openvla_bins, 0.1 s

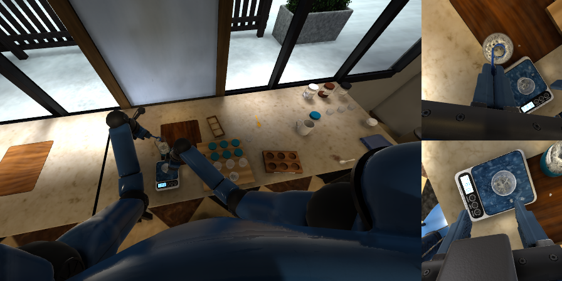R -214 135 820, -42 49 76, -1 -84 54, 66. L -333 -29 809, 12 22 97, 82 53 -23, 6. Base. Head -10 57. Camera 922, 0 -54 -84

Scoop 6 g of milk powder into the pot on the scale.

128 128 128 128 128 128 179 131 128 137 118 121 133 0 128 128 128 128 128
